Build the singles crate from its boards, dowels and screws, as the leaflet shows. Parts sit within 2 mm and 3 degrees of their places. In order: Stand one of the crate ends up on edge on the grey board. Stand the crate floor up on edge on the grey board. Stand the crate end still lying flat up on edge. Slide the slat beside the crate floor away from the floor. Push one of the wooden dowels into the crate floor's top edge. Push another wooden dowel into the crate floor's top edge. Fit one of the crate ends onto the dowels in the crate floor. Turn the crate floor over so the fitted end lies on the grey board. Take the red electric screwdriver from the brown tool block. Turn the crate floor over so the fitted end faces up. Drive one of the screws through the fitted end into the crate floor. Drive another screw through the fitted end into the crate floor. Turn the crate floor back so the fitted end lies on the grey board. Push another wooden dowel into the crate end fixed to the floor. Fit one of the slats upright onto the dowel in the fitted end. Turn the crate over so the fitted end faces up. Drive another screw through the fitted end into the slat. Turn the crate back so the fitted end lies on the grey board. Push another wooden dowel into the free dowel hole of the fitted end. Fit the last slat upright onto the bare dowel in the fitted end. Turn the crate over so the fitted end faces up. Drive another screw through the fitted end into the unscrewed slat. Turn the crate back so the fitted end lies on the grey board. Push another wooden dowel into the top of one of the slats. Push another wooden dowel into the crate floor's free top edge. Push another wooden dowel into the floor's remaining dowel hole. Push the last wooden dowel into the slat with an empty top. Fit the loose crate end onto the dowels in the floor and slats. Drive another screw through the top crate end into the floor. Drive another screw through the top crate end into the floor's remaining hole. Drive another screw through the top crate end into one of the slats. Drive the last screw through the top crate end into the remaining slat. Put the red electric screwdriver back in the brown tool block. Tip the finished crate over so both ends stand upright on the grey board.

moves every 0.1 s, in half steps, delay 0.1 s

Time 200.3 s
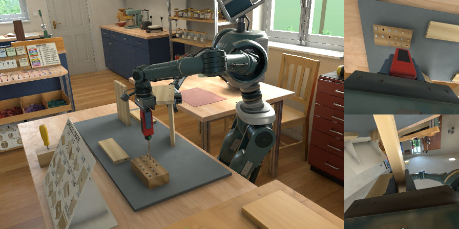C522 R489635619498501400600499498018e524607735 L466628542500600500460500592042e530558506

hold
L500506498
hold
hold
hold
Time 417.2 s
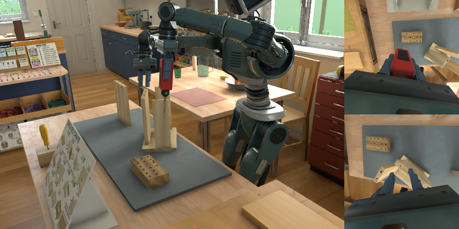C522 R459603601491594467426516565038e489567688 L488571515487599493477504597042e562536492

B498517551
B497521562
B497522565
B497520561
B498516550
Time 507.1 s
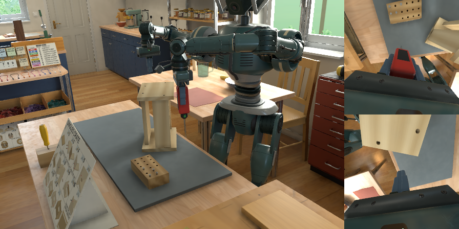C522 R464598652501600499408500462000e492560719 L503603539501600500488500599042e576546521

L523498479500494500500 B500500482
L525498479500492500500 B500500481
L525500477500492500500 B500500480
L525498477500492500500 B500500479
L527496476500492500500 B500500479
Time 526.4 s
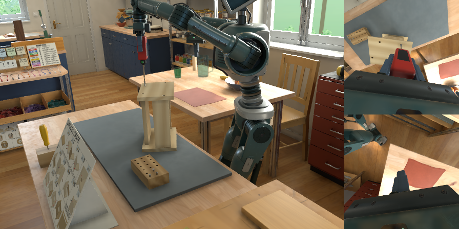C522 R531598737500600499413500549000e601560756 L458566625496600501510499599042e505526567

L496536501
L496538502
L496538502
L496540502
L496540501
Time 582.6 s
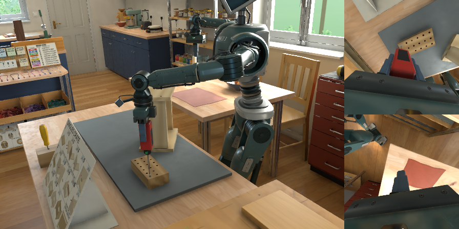C522 R531598737500600499413500549000e601560757 L467626509497600500516500599042e542560498

L500506500
L500506500
hold
L500502500
hold
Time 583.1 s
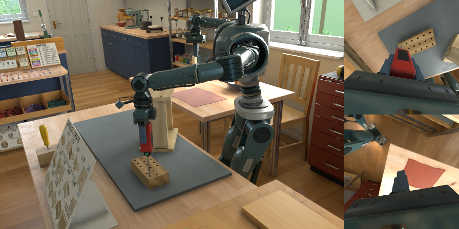C522 R531598737500600499413500549000e601560757 L467628509497600500516500599042e542561498

L500504500
hold
hold
hold
L500502500
hold
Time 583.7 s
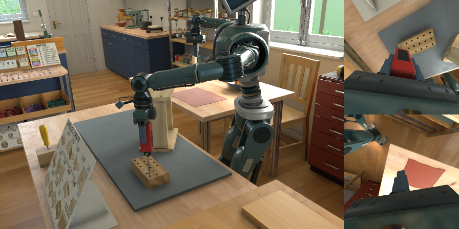C522 R531598737500600499413500549000e601560757 L467628509497600500516500599042e542561498

hold
hold
hold
hold
L500498500
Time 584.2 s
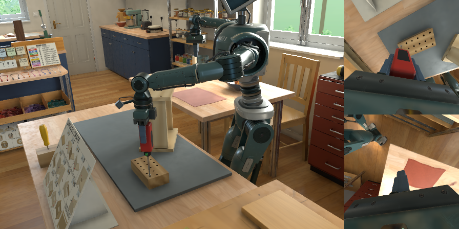C522 R531598737500600499413500549000e601560757 L467628509497600500516500599042e542561498

L502496500
L502490500
L500484500
L500476500
L500472500
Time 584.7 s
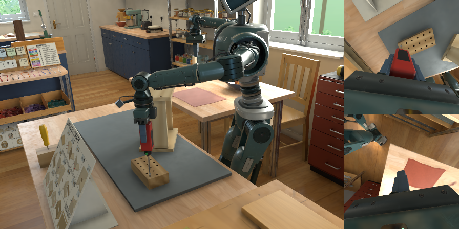C522 R531598737500600499413500549000e601560757 L467627509497600500516500599042e542561498

L500468500
L500464500
L500458502
L500454502
L501454508
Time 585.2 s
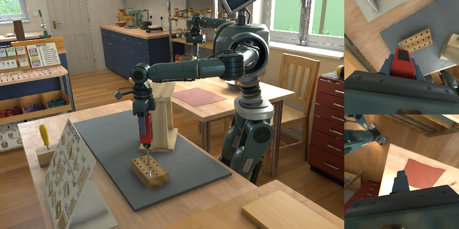C522 R531598737500600499413500549000e601560757 L467617509497600500516500599042e543559498

L502456514
L503464522
L503474522
L502486514
L501494506
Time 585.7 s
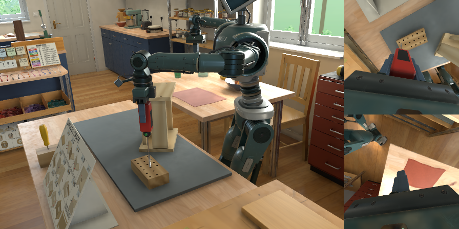C522 R531598737500600499413500549000e601560757 L468609513497600500516500599042e543557498

hold
hold
L504484512
L507470525
L509454539
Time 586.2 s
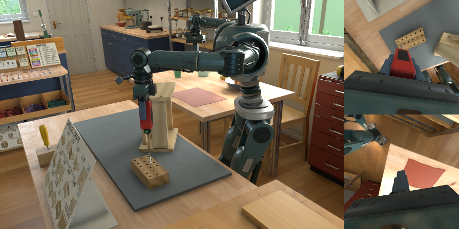C522 R531598737500600499413500549000e601560757 L468606515497600500516500599042e543557498

L512442549
L514430559e489472509
L517424566e487466512
L519420570e486464514
L517418572
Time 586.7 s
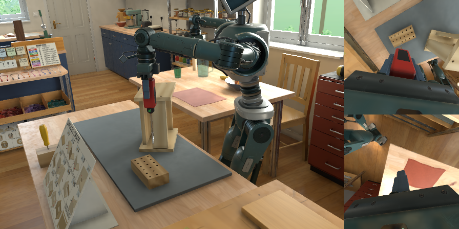C522 R531598737500600499413500549000e601560757 L472590530497600500516500599042e541551500

L517418570
L517418570
L517422568
L516426564
L514434559e486454530
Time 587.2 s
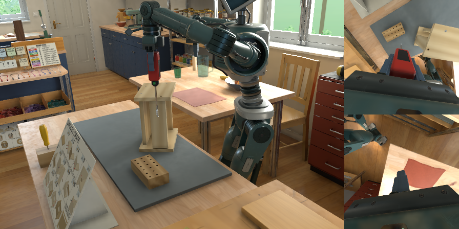C522 R531598737500600499413500549000e601560757 L477567550497600500516500599042e534539507

L511442553e494448531
L508458549e494456529
L506472550500498500500e489468526
L503484556
L502486564500496500500
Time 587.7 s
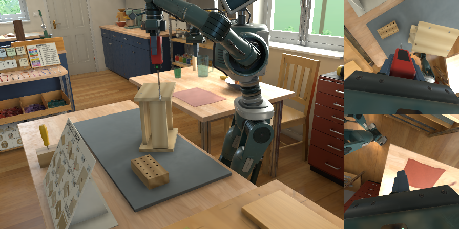C522 R531598737500600499413500549000e601560757 L479557562497600500515500599042e532530514

L503490570500494500500
L503490570
L504494560502496500500
L504500546
L504506528
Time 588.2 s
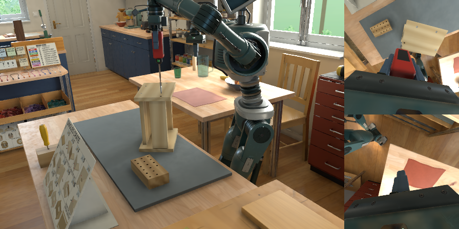C522 R531598737500600499413500549000e601560757 L480556579498600500511500599042e526525523

L502508516
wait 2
L500498500
hold
L500500500
L496502501
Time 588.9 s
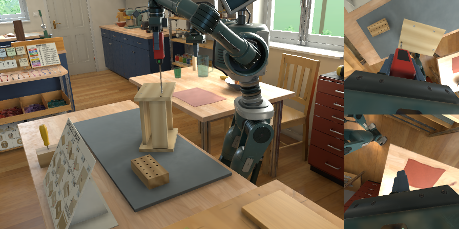C522 R531598737500600499413500549000e601560757 L480557583498600501511500599042e525524525

L492506499
L492508501
L494510501
L498512500e502500498
L500516500e503500496
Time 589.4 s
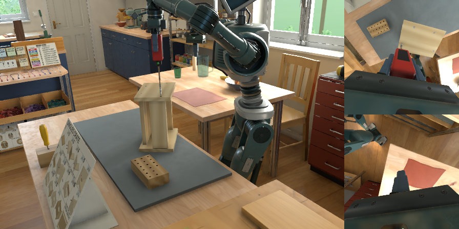C522 R531598737500600499413500549000e601560757 L479559583498600501511500599042e524525525

L500518500
L500516500
L500510500
hold
hold
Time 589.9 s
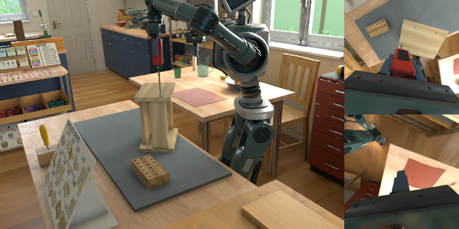C522 R531598737500600499413501549000e601560756 L479564583498600501511500599042e524526524

hold
L500504500
L500514500
L500522500
L500524500
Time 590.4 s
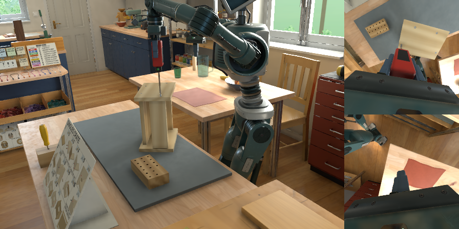C522 R531598737500600499413500549000e601560756 L479565583497600501511500599042e524527523

L500530500
hold
hold
hold
hold
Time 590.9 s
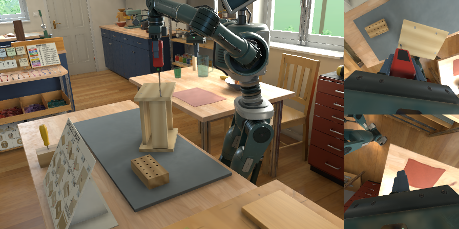C522 R531598737500600499413500549000e601560756 L479566583497600501510499599042e524527523

L498530498
L498532498
L496536499
L496536499
L496536499
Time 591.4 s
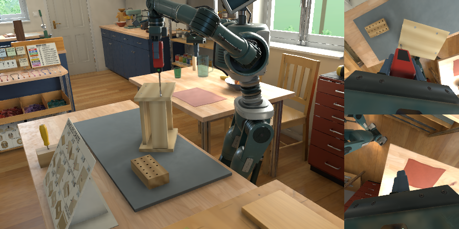C522 R531598737500600499413500549000e601560756 L479567583497600501510499600042e524527523

L496538499
hold
L496538497
hold
L496538499
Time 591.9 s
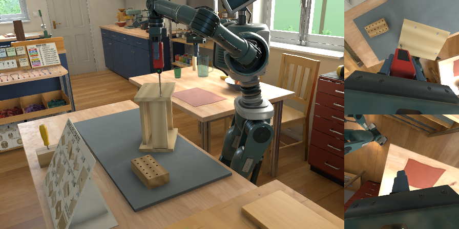C522 R531598737500600499413500549000e601560756 L479567583497600501510499600042e524528522

L496538499
L496538499
L496538499
L496538499
L496538499
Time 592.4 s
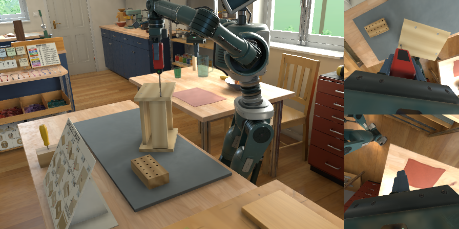C522 R531598737500600499413500549000e601560756 L479568583497600501509500600042e524528522

L496538499
L496538497
L496538497
L496540499
hold
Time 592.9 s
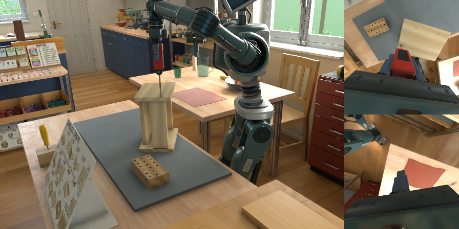C522 R531598737500600499413500549000e601560756 L479569583497600501509499600042e524528522

L496538499
L496538499
L496538499
L496540499
hold
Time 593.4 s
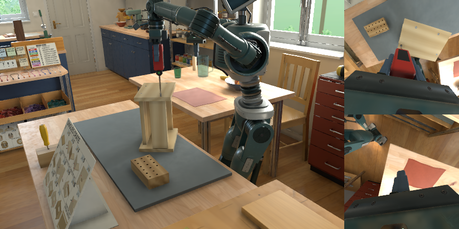C522 R531598737500600499413500549000e601560756 L479570583497600501508500600042e523528522

hold
L496538497
L496538497
L496538499
L496538499
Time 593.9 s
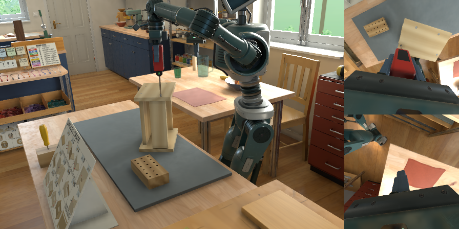C522 R531598737500600499413500549000e601560756 L479570583497600501508499600042e523529522

hold
hold
L498536498
L498536498
L496536499
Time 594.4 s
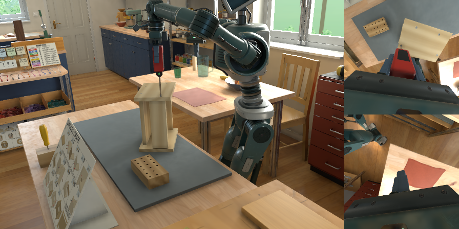C522 R531598737500600499413500549000e601560756 L479571583497600501508499600042e523529522

L496536499
L496536499
hold
L498536498
L498536498
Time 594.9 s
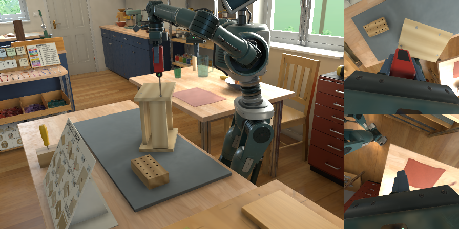C522 R531598737500600499413500549000e601560757 L479571583497600501508499600042e523529522

L496536499
L496536499
L496536499
L498536498
L498538498
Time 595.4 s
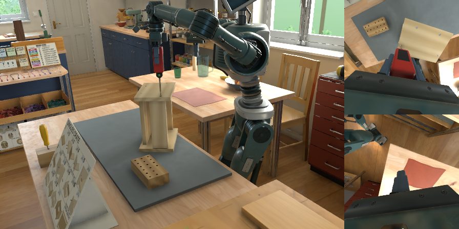C522 R531598737500600499413500549000e601560757 L479572583497600501507499600042e523529522

hold
hold
L496536499
hold
hold
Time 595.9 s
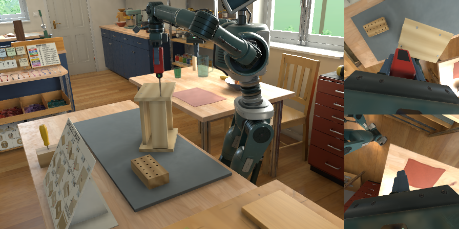C522 R531598737500600499413500549000e601560757 L479573583497600501507499600042e523530522

hold
hold
R487496477490498503540 L498522498
R476492453478496505540 L498510498
R462488428465494509540 L498490498
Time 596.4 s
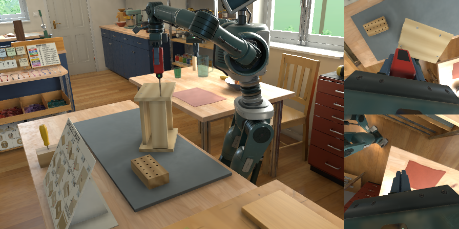C522 R530598734498600494412501548007e601560757 L479573583497600501506499600042e523530522

R456484411457494512540 L500468500
R457478403451494514540 L504446501
R461472404449496513537 L504442501
R462464406449498511500e469512508 L502456500
R462454408449500509500e471512508 L500468500
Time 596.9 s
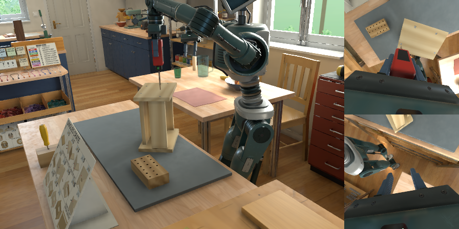C522 R518590708489587451409511541056e592563760 L479562583498600501512500599042e524527524

R464446410446502507500e473510508 L500482500
R467442416446504505500 L500492500
R466436424448506503500
R465432432448508501500
R466428440447508499500
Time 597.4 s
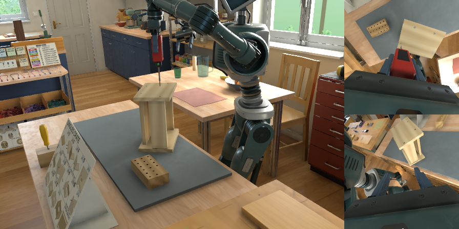C522 R508574687483555418410526535066e583564761 L479560582498600501511500599042e524525524

R469430448451508496500
R474440459459508495500
R482456470469506496500
R490476485484504498500
R497492494
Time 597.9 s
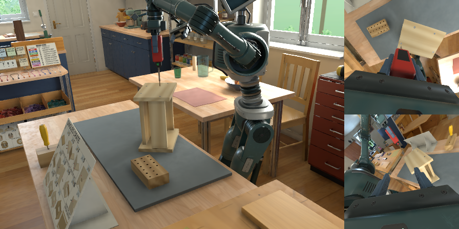C522 R502561677480528406413539530066e579565762 L479560582498600501511500599042e524526524

hold
hold
B500500501
B500499509
B501497523
B502495540
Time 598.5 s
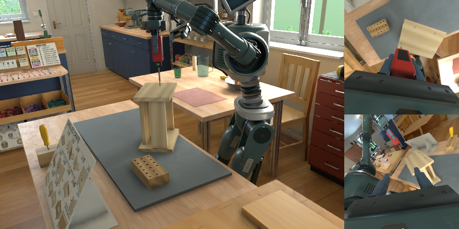C522 R502560677480527406413539529066e577565762 L479560582498600501511500599042e525526524

B503494554
B503493564
B503492569
B503492569
B503493565
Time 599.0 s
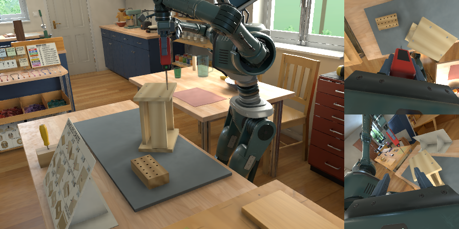C522 R492560662499527404409539511066e549565761 L489560565498600500491499600042e545526517

B503494557
B502495545
B501497529
B500499513
B500499510
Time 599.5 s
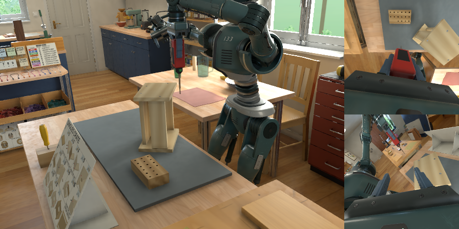C522 R486560647518527405408539494066e523565755 L501560551497600500472499596042e565526515

B500497522
B500495540
B500493554
B500492564
B500491569
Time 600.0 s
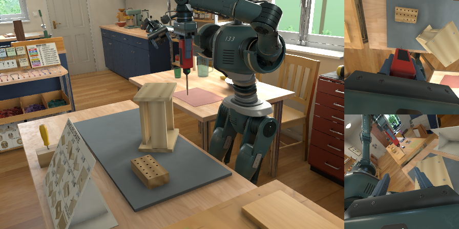C522 R484560637530527408410539482066e504565747 L511560543498600499460500591042e583526516

B500491570
B500492565
B500494556
B500495543
B500497528
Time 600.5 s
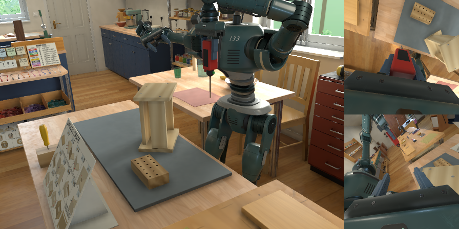C522 R484560619549527417416539463066e482565733 L531560534498600499441499581042e604526521

B500498513
B499499511
B498497523
B498496541
B498494556
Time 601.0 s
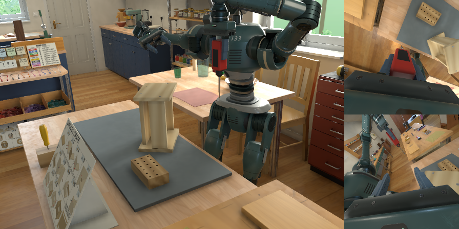C522 R485561613555527421419539456066e474565726 L539560531498600499435500576042e612526525

B497493565
B496492570
B496492570
B497492565
B497493556
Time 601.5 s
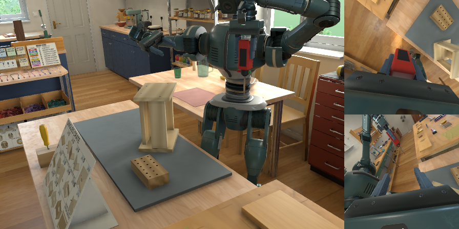C522 R492560596572527436431539439066e455565703 L563560529498600498419499558042e636526540

B498495543
B499497527
B500499511
hold
hold
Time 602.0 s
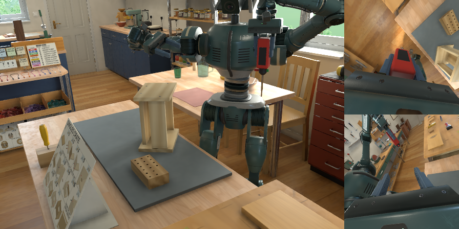C522 R498560586580527447440539430066e446565688 L578560530498600498412499547042e648526551

hold
hold
hold
R502496498500500498500
R503488494499502492500
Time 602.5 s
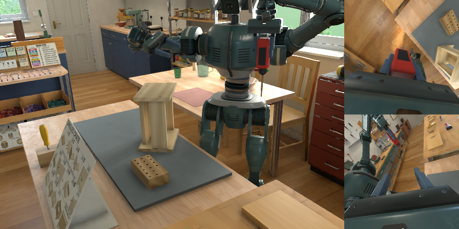C522 R498560586580527447440539430066e446565688 L577560530498600498412500547042e648526551

R506476487498504486500
R508466481499504478500
R507454475498506470500
R504446467499510462500
R501438462502512455500
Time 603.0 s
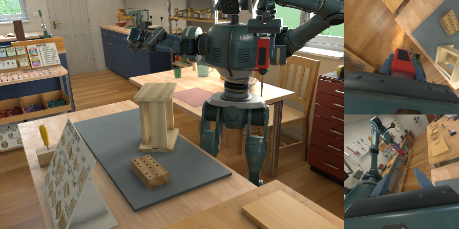C522 R499552581582511443446549432066e445565685 L577560530498600498412500547042e648526551

R494434454506514451500
R485434447509516444500
R474440441514518440500
R465450434522520437500
R456462427528520434500
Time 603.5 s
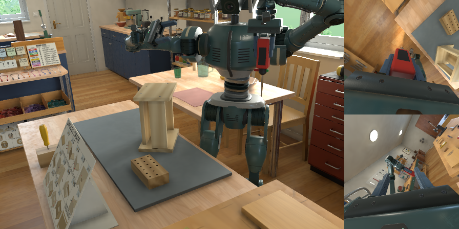C522 R495535568570478432469576444066e442565678 L577560530498600498412500547042e648526551

R454482423536520433500
R453506421542520434500
R458530423550520437500
R466554426556516438500
R481576434563512441500e494508456
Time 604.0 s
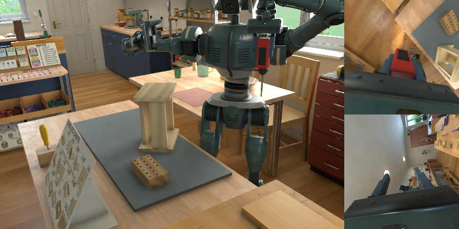C522 R484536547540475412516597480066e440567667 L577560530498600498412500547042e648526551

R499594446567506445500e497514458
R519604461570502451500e498514456
R536608479571496456500e500514456
R550606496570492461500e501512460
R562600512568488465500e503514459
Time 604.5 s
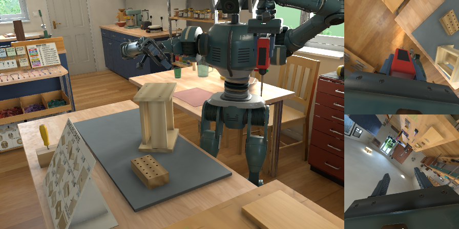C522 R489565536537521409560570540066e439571653 L577560530499600498412500547042e648526551

R568588527565484469500
R570576539561480472500
R566562544553480477500
R563546546548480482500
R557534547540480485500
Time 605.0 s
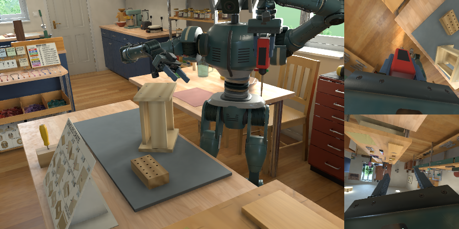C522 R505583544557549434562527573066e440573646 L577560530498600498412500547042e648525551

R546524544532482486500
R535516538527484488500
R524510527519488493500
R514506516510492497500
hold
